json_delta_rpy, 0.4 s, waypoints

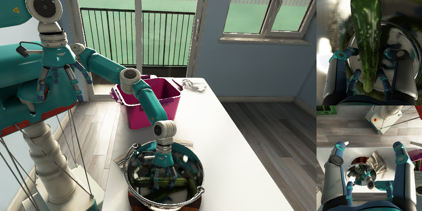R 416 52 435, 0 0 -100, 0 100 0, 126, tips 0 -73 123, 72 0 123, 0 72 123, -72 0 123. L 676 210 58, 29 -37 -88, -94 -29 -19, 70, tips 0 45 124, 38 0 123, 0 -38 123, -38 0 123. Camera 915 -129 690, -53 65 -55, 76 65 5

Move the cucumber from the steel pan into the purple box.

{"left": {"position": {"x": -0.3, "y": 0.2, "z": -0.4}, "grip": 0.27, "thumb": {"thumb_x": 0.0, "thumb_y": -20.3, "thumb_z": 0.0}, "index": {"index_x": -14.1, "index_y": 0.0, "index_z": 0.0}, "middle": {"middle_x": 0.0, "middle_y": 13.1, "middle_z": -0.4}, "ring": {"ring_x": 13.0, "ring_y": 0.0, "ring_z": -0.3}}}
